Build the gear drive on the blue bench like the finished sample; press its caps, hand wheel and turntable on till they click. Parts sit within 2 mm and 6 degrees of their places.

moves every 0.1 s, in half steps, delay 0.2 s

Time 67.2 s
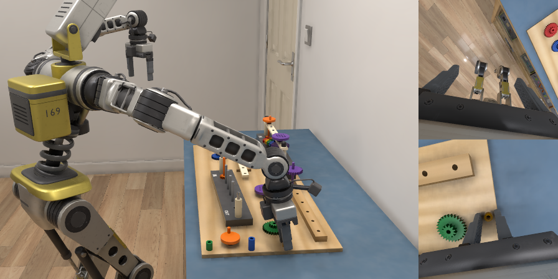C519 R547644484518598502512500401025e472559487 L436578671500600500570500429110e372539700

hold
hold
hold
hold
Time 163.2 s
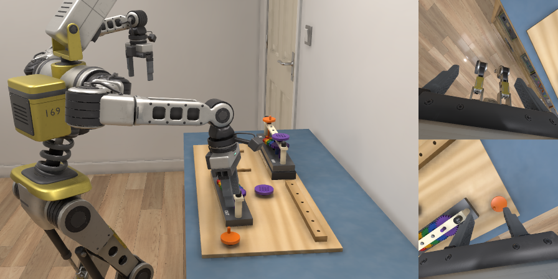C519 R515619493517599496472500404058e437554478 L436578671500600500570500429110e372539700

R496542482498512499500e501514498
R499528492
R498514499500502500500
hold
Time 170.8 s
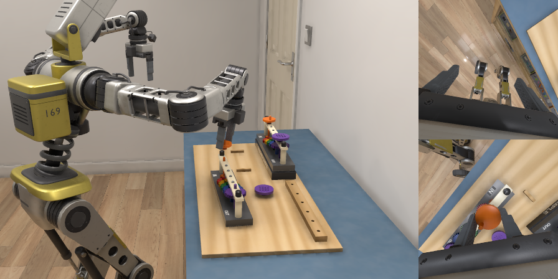C519 R512611571484598508548501588045e490564501 L436578671500600500570500429110e372539699

R499516502
hold
hold
R501506498500502500500
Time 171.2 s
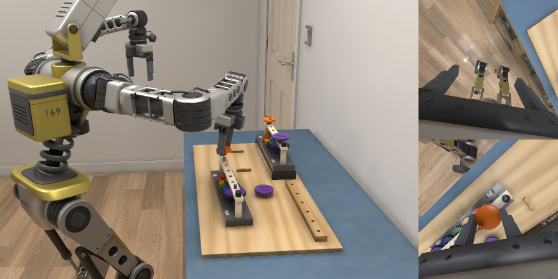C519 R512616573484598507540500592045e492565503 L436578671500600500570500429110e372539699

R504512498
R503514500500502500500
R500514500
R500514500
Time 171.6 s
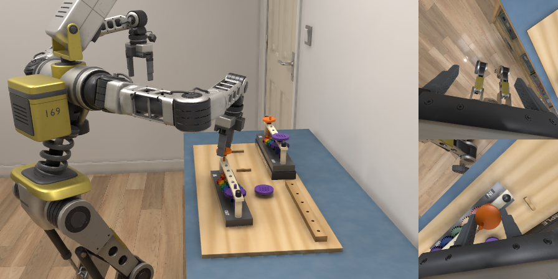C519 R512618573484598507541500591045e492565503 L436578671500600500570500429110e372539699

R500514500
hold
R500502500
hold
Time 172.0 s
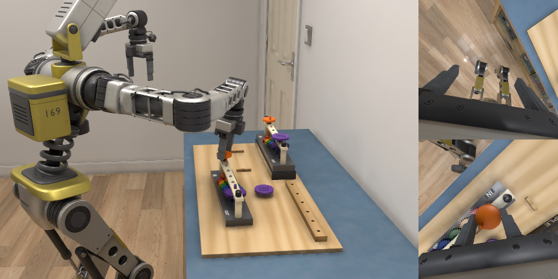C519 R512621573484598507541500591045e492565503 L436578671500600500570500429110e372539699

hold
R500508500
R500516500
R500522500
R498528499
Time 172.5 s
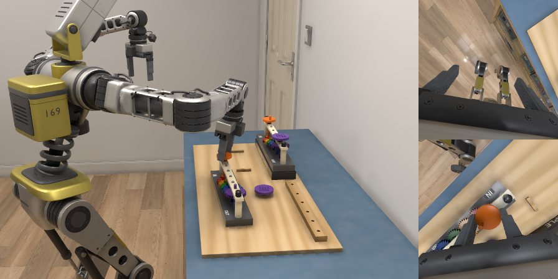C519 R512621573484598508541500591045e492565503 L436578671500600500570500429110e372539699

R500530497
R501532498
hold
hold
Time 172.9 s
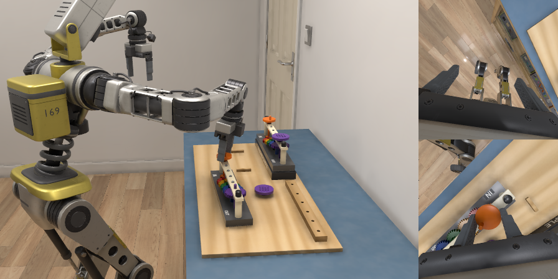C519 R512622573485598508541499591046e492565503 L435578671500600500570500429110e372539700

R500522497
R500514497
R500506497
R498500499497500500511
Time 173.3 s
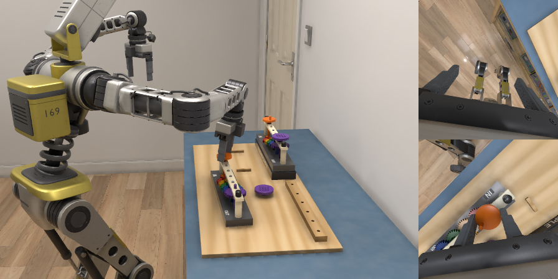C519 R512622573484598508541499591046e492565503 L436578671500600500570500429110e372539700

hold
hold
R500500500500500500500
R500496500
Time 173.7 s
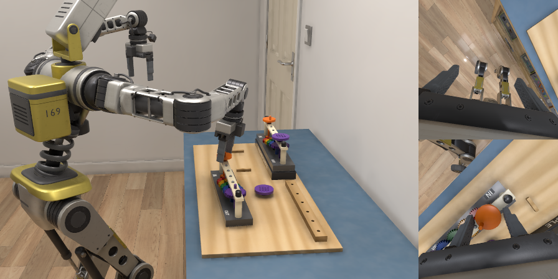C519 R512622573484599507541500591057e492565503 L436578671500600500570500429110e372539699

R501484498
R501466498500502500500
R509450495500506500500
R523444487500510500512
R542464475500520500500
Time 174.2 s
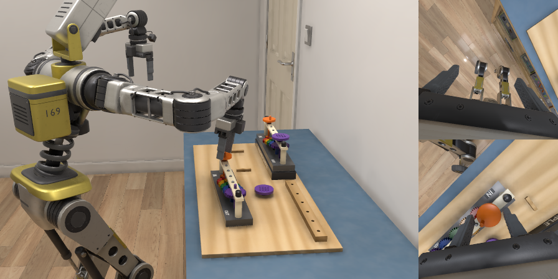C519 R512617573484598507542500591057e492565503 L436578671500600500570500429110e372539699

R560494465500528500500
R567522459500534500500
R570540458500534500500
R570550458500534500500
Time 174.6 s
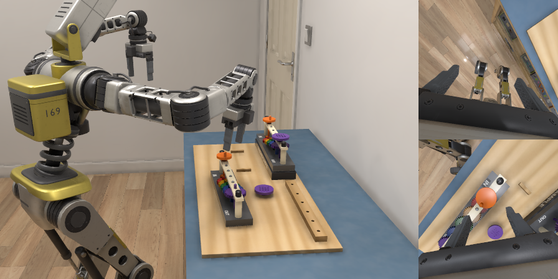C519 R522611567486598510556500583069e490564501 L436578671500600500570500429110e372539699

R566554460500532500500
R556556467498528499500
R545552474498522499500
R528544484501514498500
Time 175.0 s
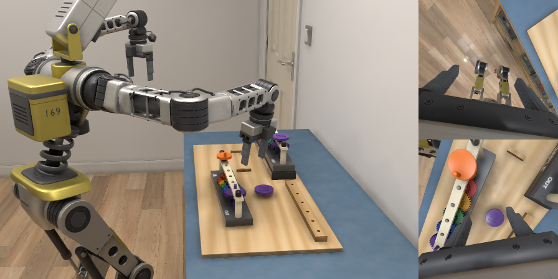C519 R537622558488598513575500567069e491565502 L436578671500600500570500429110e372539699

R513532493501506498500
R504516498
hold
R500500500
